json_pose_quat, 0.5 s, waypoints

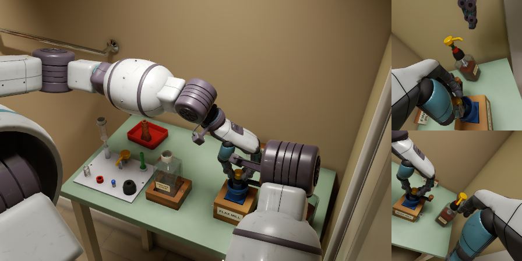R 484 -478 255, 0 0 -100, 100 0 0, 119, tips 21 -14 152, 30 130 154, 6 130 155. L 598 -295 166, 0 1 -100, -60 80 1, 16, tips 23 -41 152, 33 -75 153, 8 -80 153. Camera -100 -635 918, 65 44 -62, 57 -82 0
{"right": {"position": [0.484, -0.478, 0.255], "rotation": [0.000, 0.707, 0.707, 0.000], "gripper": 0.119, "thumb": [0.021, -0.014, 0.152], "index": [0.030, 0.130, 0.154], "middle": [0.006, 0.130, 0.155]}, "left": {"position": [0.598, -0.295, 0.166], "rotation": [0.002, -0.316, 0.949, 0.005], "gripper": 0.016, "thumb": [0.023, -0.041, 0.152], "index": [0.033, -0.075, 0.153], "middle": [0.008, -0.080, 0.153]}}

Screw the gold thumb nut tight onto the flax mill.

{"right": {"position": [0.484, -0.479, 0.255]}, "left": {"position": [0.602, -0.294, 0.166], "rotation": [0.000, 0.032, 0.999, 0.000], "gripper": 0.002, "thumb": [0.022, -0.050, 0.149], "index": [0.032, -0.073, 0.152], "middle": [0.008, -0.075, 0.152]}}
